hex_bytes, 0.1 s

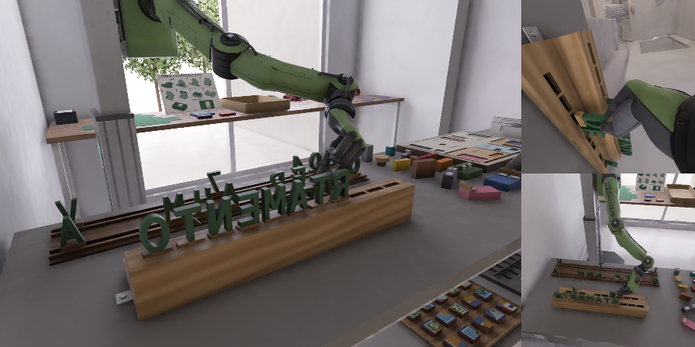R 130 215 624, -61 70 -38, 51 -3 -86, 2, tips 15 34 124, 16 57 126, 7 44 72, -10 41 63. Base. Camera 321, -1 32 95, 100 3 0

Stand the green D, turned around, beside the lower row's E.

8377FE82A800800800FF6800800800800800800800800800800800800800800800
